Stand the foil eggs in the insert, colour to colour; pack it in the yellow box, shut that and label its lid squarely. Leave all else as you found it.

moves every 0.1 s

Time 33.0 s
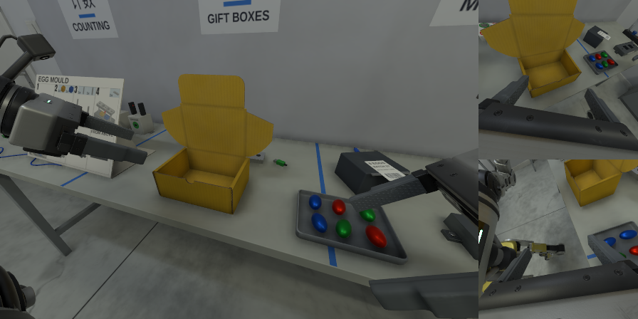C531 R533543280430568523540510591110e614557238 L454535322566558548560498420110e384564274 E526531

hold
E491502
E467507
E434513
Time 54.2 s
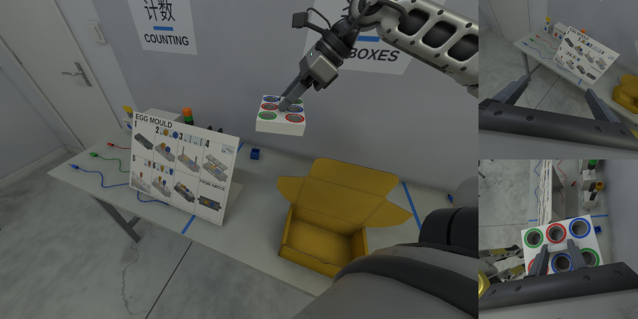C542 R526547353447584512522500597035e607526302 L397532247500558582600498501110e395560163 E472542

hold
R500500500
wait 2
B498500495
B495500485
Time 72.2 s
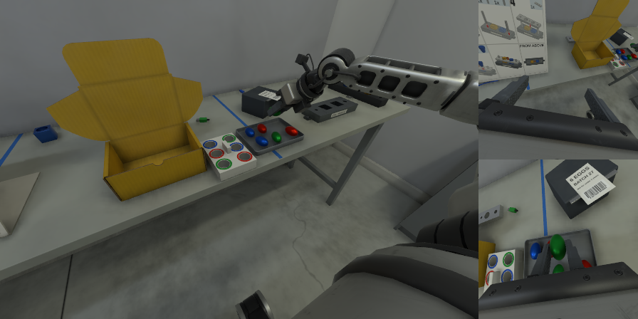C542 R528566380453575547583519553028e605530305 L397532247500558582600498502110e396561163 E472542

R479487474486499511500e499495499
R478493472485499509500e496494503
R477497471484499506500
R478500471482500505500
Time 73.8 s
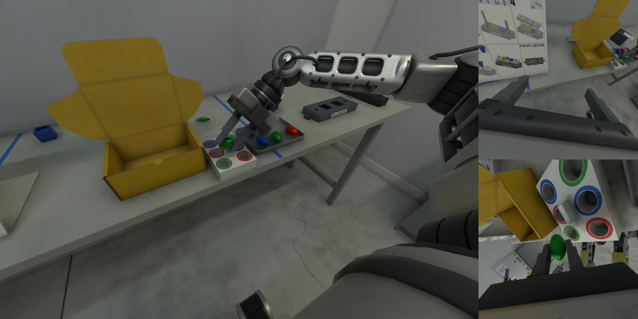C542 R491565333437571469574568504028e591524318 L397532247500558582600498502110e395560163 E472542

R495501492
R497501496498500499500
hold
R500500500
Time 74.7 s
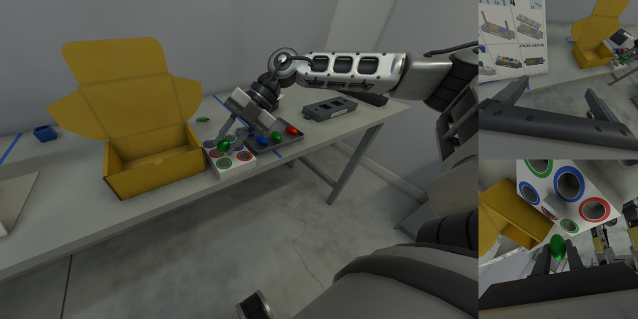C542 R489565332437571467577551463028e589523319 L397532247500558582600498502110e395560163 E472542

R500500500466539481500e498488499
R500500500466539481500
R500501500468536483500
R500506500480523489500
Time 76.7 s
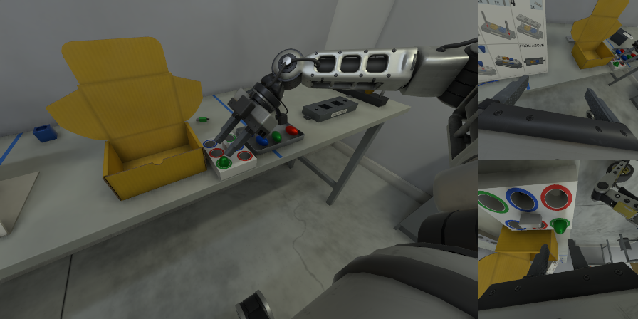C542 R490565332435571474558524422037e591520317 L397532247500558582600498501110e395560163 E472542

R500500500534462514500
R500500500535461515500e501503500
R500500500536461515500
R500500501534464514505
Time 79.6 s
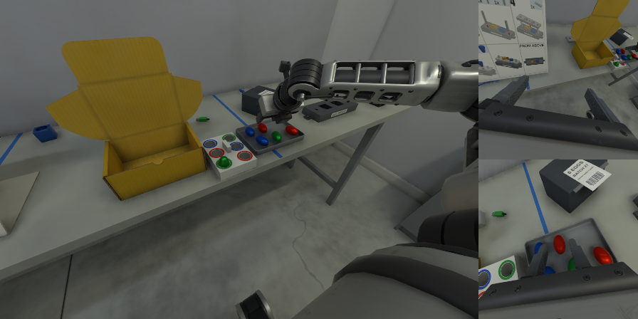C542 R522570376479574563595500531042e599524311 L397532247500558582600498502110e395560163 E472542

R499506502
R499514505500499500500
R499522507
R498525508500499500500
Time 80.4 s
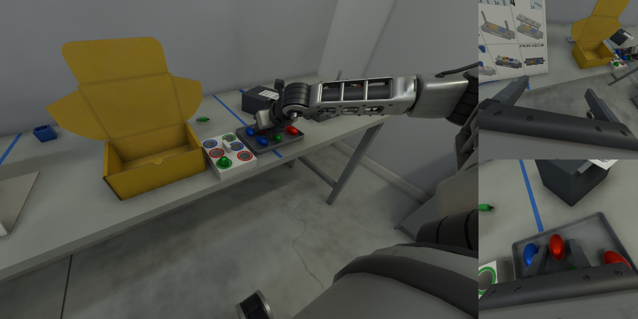C542 R521582380478574563595500533042e596526314 L397532247500558582600498502110e395560163 E472542

hold
R500501500500500500485
hold
hold
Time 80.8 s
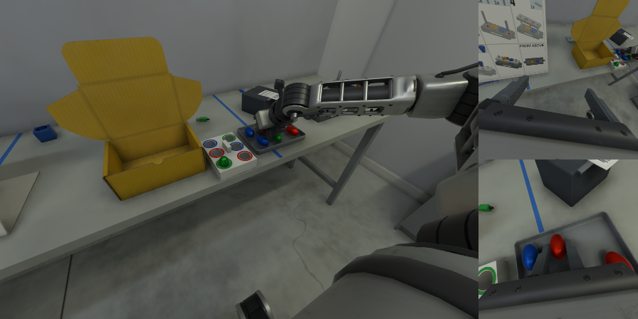C542 R521582380478574563595500533028e596527314 L397532247500558582600498501110e395560163 E472542

R501501500500500500497
hold
R500501500500500500496
R500501500500500500508
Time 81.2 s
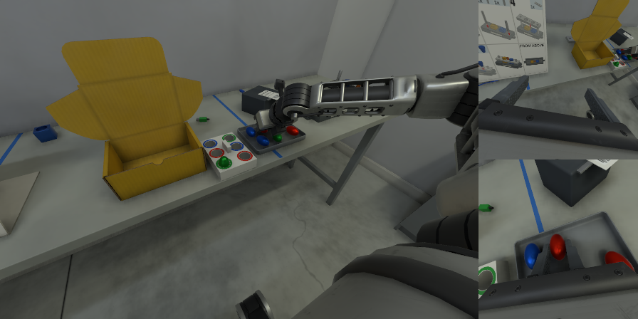C542 R521582380478574563595500533028e596527314 L397532247500558582600498501110e395560163 E472542

hold
hold
hold
hold
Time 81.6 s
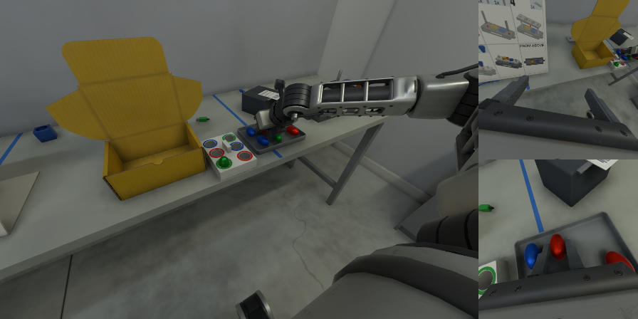C542 R521582380478574564594500533028e596527314 L397532247500558582600498502110e395560163 E472542

R499489499499500501500
R497477498498499504500
R494467496496498507500e507491493
R491465493494497510500
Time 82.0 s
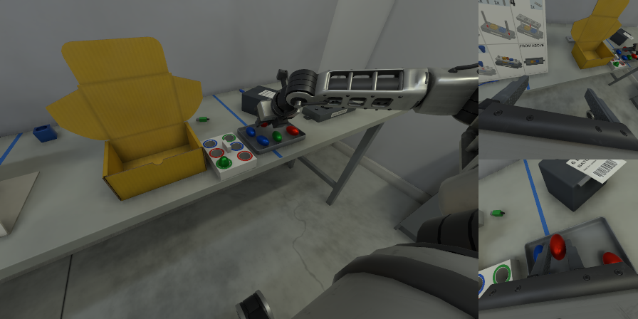C542 R520576379474574562594505534028e598525312 L397532247500558582600498502110e395560163 E472542

R487472488492496513500
R484482484491496514500
R482488482489496513500
R481492482487496512500
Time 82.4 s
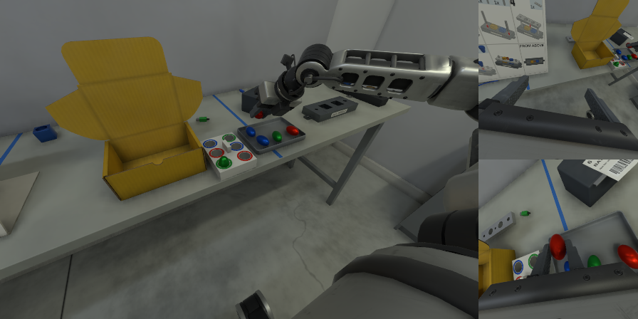C542 R513564372455575549588529537028e600524310 L397532247500558582600498502110e395560163 E472542

R481495481485496511500
R481498480484496509500
R480499480484496507500
R481500480483496506500
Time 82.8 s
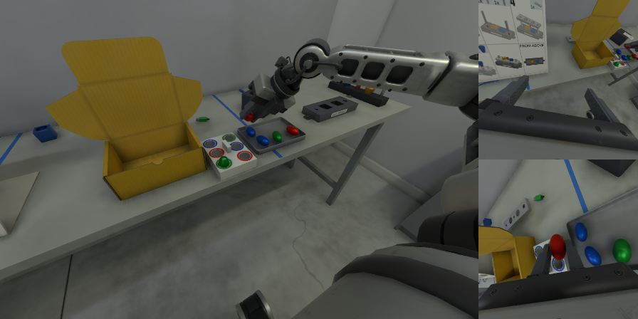C542 R505563364442577528581549532028e598524312 L397532247500558582600498502110e395560163 E472542

R481500479482495506500
R481500479482496507500
R480500480483496506500e490498508
R481501480483496504500e488497509
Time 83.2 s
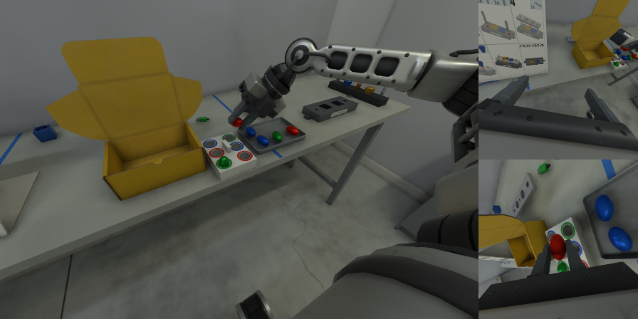C542 R496563355434575504574564523028e594523315 L397532247500558582600498502110e395560163 E472542

R481501480482496502500e486497510
R482502480482495501500
R482503480483495498500
R483504481483496497500
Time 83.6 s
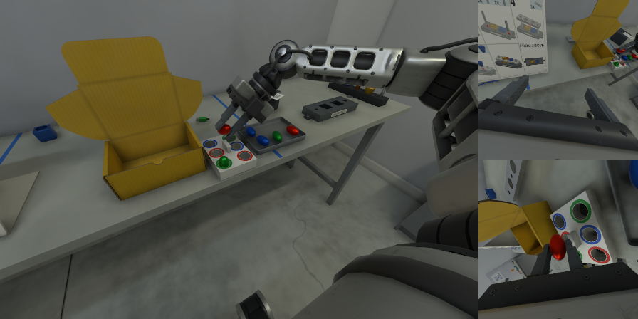C542 R488564347434572480572569510028e586522320 L397532247500558582600498502110e395560163 E472542

R487503485487497497500
R492502490492497498500
R495500495495498498500
R497501497
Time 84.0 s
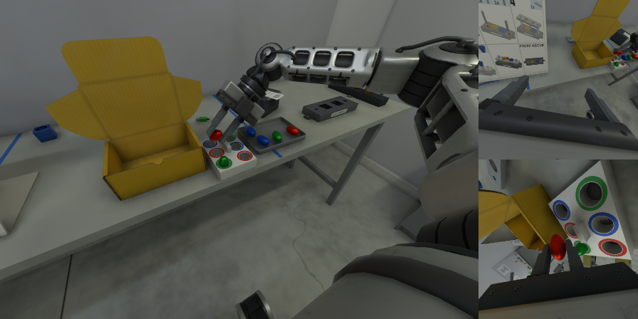C542 R484564342438571467574567503028e580522324 L397532247500558582600498502110e395560163 E472542

R499501499499500500500
R500500500
hold
hold
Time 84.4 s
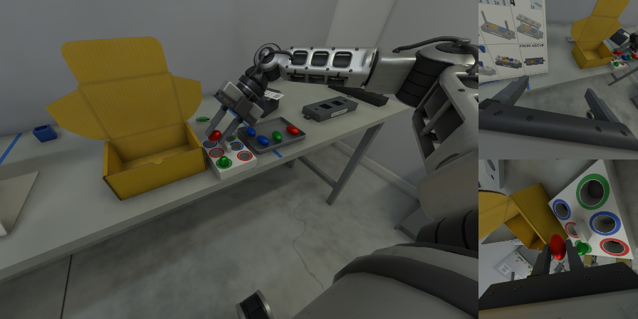C542 R484564342438571466574567502028e580523324 L397532247500558582600498501110e395560163 E472542

R500500500486516492500
R500500500472532484500
R500500500466539481500
R500500500466539481500e499487498
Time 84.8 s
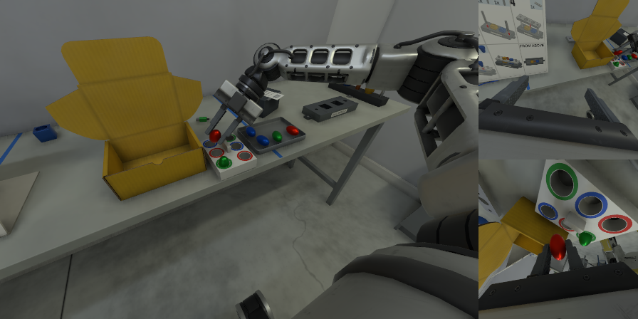C542 R484564342438571466576545454028e580520324 L397532247500558582600498502110e395560163 E472542

R500500500466539481500
R500501500469536483500
R500506500480523489500
R500512499
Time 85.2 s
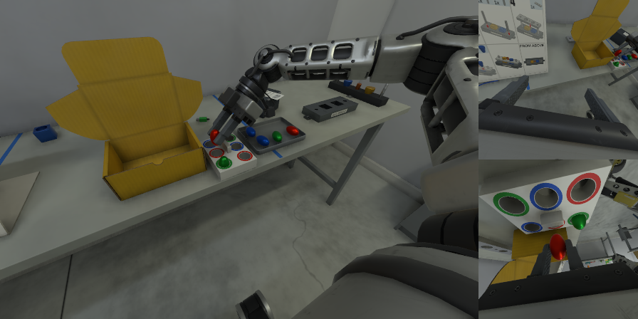C542 R484565342438571467550503414028e579516323 L397532247500558582600498502110e395560163 E472542

R499519499
R500523499
R500519500
R500512500500500500510
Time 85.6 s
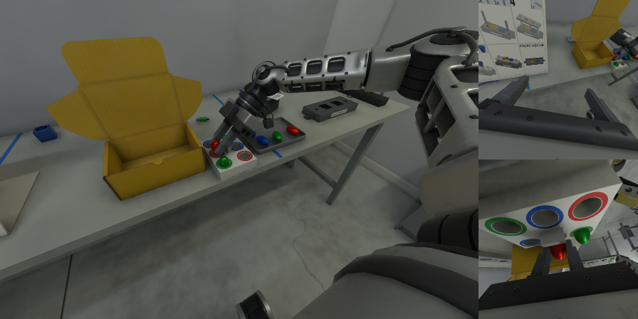C542 R483574341438571466548500412028e578519324 L397532247500558582600498502110e395560163 E472542

R499505500500500500509
hold
hold
hold
hold
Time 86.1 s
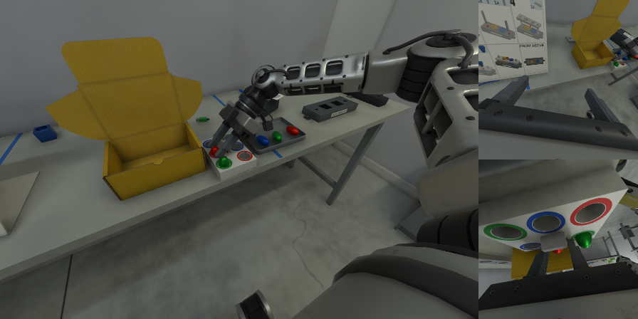C542 R483575342438571466548500412037e578520325 L397532247500558582600498501110e395560163 E472542

R502490500502500501500
R503480501504500502500
R503475502505500502500
R502478502507498503500
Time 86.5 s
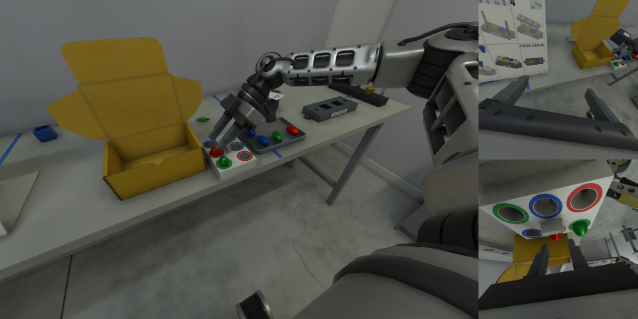C542 R484567342436571470548507412037e581518323 L397532247500558582600498502110e395560163 E472542

R502486501517484508500
R501495500529469513500e504505499
R500501500534462515500e501507501
R500501500535461516500
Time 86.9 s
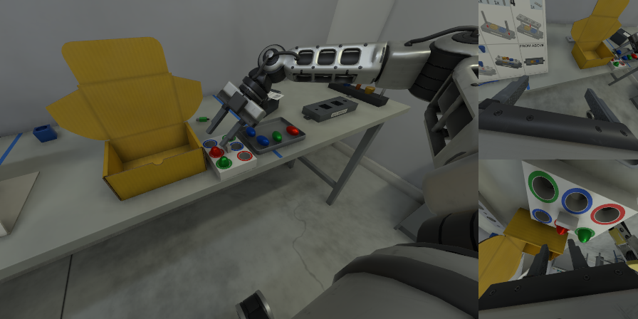C542 R485565342436571472571542444037e582519322 L397532247500558582600498501110e395560163 E472542

R500500500535461516500
R500500500534463515505
R503499502525477510500
R507498503515492505500
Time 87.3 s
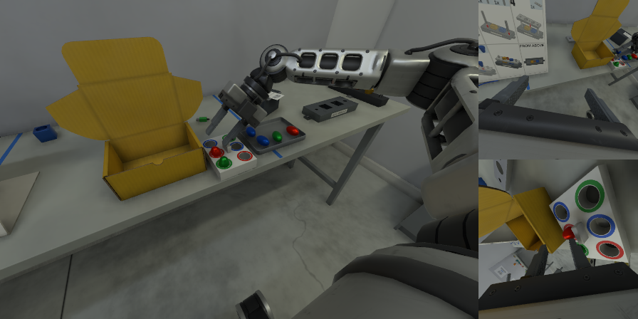C542 R486565343435571475572569510042e584523322 L397532247500558582600498501110e395560163 E472542

R511496505514499503500
R514495507516500502500
R517495508518500502500
R517496508518500502500
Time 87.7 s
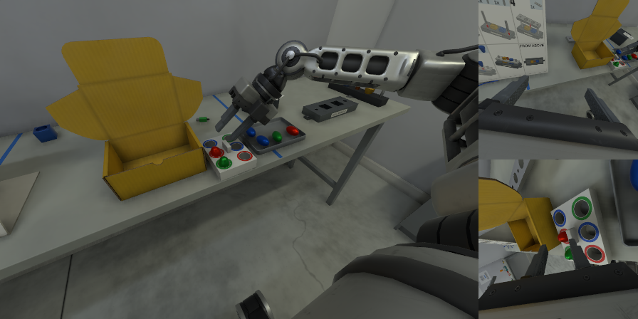C542 R492563345433573492570567527042e592523317 L397532247500558582600498501110e395560163 E472542

R517497508518499501500
R517498508518499499500
R518498509518499497500
R519499509518500496500
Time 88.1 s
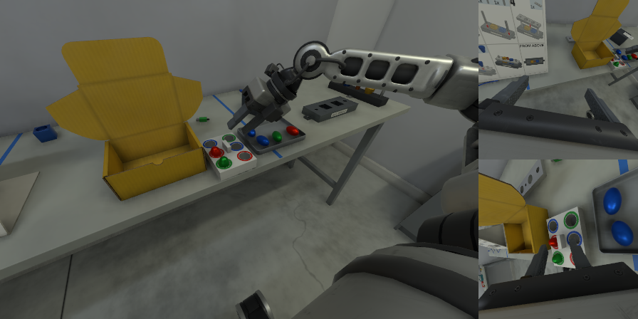C542 R500562349434574512570555545042e599525311 L397532247500558582600498501110e395560163 E472542

R519501508518500495500
R519502508517499495500
R519504509516499493500
R520507509516499491500
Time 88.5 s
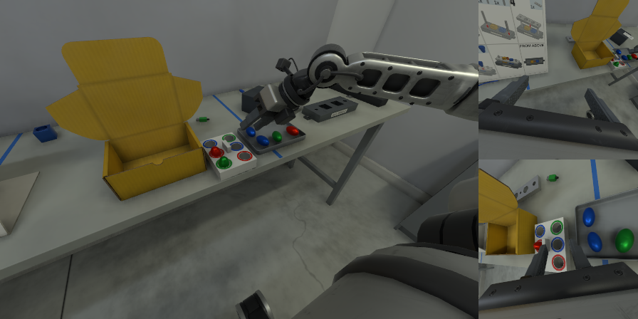C542 R508563353441575530574535557042e605527305 L397532247500558582600498501110e395560163 E472542

R520509508516499490500
R520512508515499490500
R519512509513499489500
R517511508512500489500
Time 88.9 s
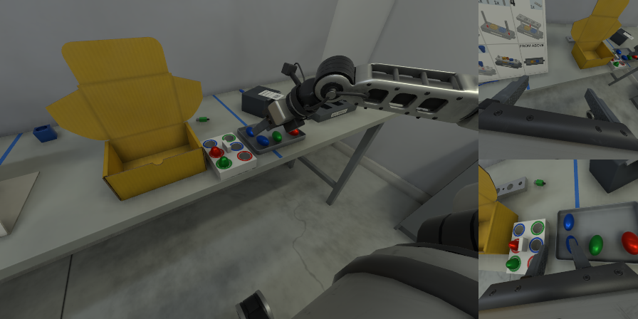C542 R516567356451575544577513563042e608530301 L397532247500558582600498501110e395560163 E472542

R512508505509500492500
R507505503505500496500
R503503502503500498500
R502502501
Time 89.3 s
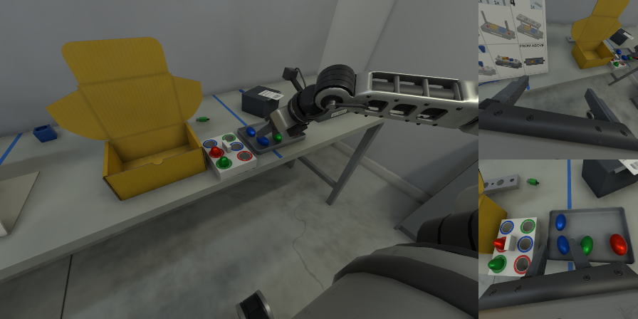C542 R519570357457574552577500564042e609530300 L397532247500558582600498501110e395560163 E472542

R501501500500500499500
hold
hold
hold
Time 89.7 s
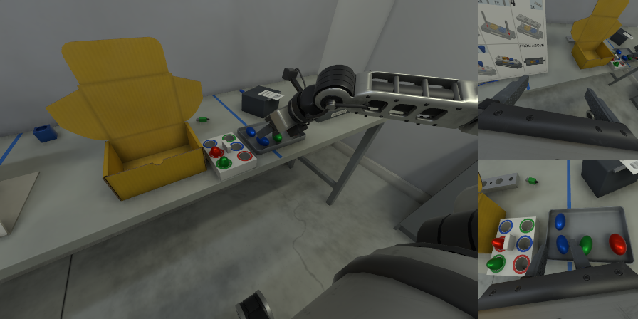C542 R519570357458575551577500564042e609530300 L397532247500558582600498502110e395560163 E472542

R500507502500498500500
R500516503500497500500
R498523504
R496524505
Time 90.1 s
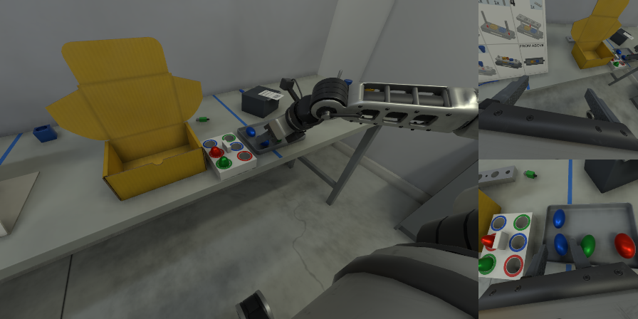C542 R519577359456575550575500566042e608531301 L397532247500558582600498502110e395560163 E472542

R496520505500499500500
R497513504
R498506501
hold
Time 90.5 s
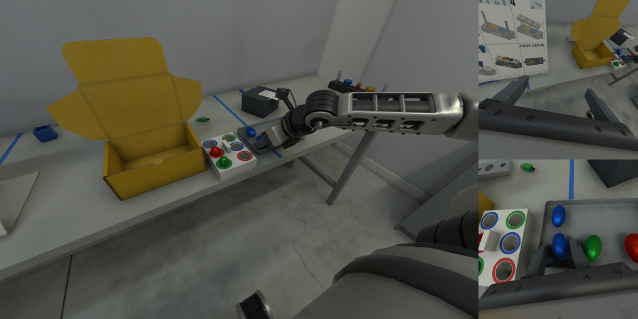C542 R518582360456575550575500566042e607531303 L397532247500558582600498502110e395560163 E472542

hold
R501501500500500500485
hold
hold
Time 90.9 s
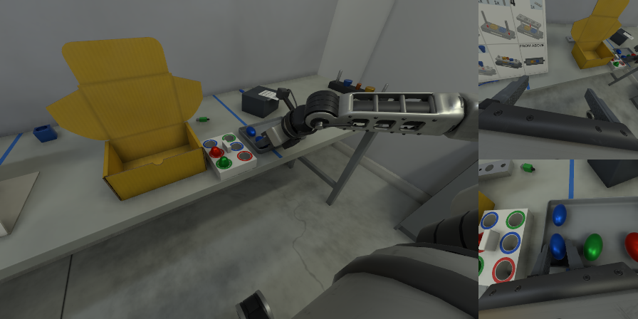C542 R518582360456574550575500566028e607531303 L397532247500558582600498501110e395560163 E472542

hold
hold
hold
hold
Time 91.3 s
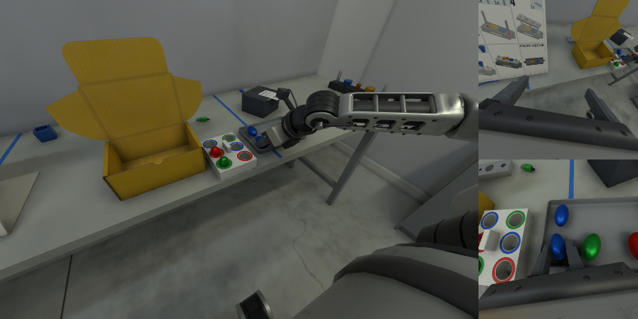C542 R518582360455574550575500566028e607531303 L397532247500558582600498502110e395560163 E472542

R498489500499500501500
R496477500498499502500
R491466500497497504500
R485464498494495506500e495490504
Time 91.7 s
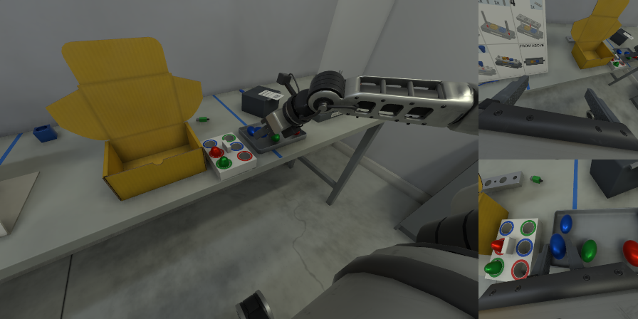C542 R515571360451574546573506568028e607530303 L397532247500558582600498502110e395560163 E472542

R478471496491492508500e491488509
R473480495488491510500
R471488494486491510500
R470492493486490508500
